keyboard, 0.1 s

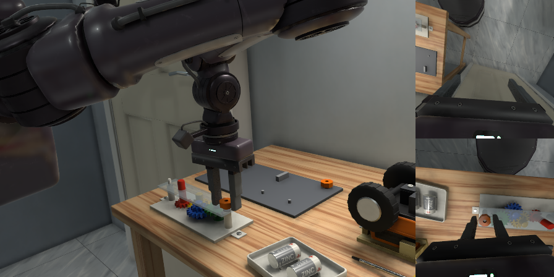R 4 318 677, 0 100 0, -76 0 65, 36. L -278 80 1151, 0 100 0, -76 0 65, 110. Base. Camera 373, -3 28 96, 100 9 0

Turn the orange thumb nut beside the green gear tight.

R> d1 w1 q11
